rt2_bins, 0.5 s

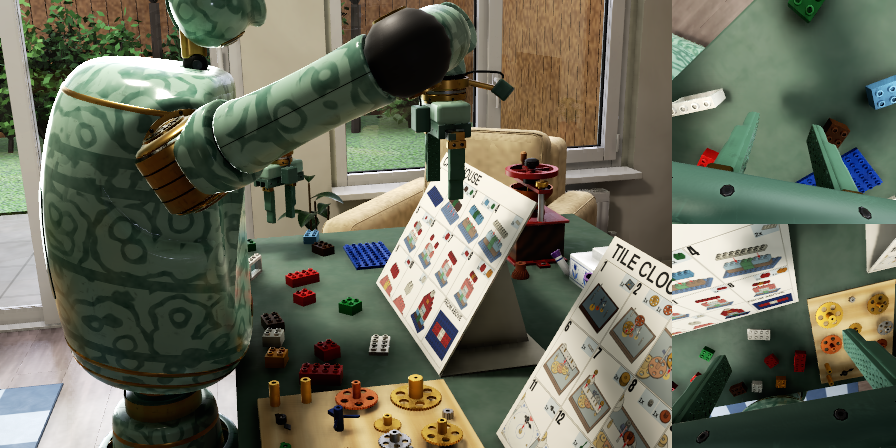R 450 -119 300, 0 0 -100, 0 -100 0, 110. L 243 484 105, -1 -1 -100, 77 64 -1, 48. Base. Camera 145 -1202 560, 13 95 -27, 99 -14 -4

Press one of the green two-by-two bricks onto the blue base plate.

0 128 128 128 128 128 128 0 75 185 99 127 128 60 143 128 128 128
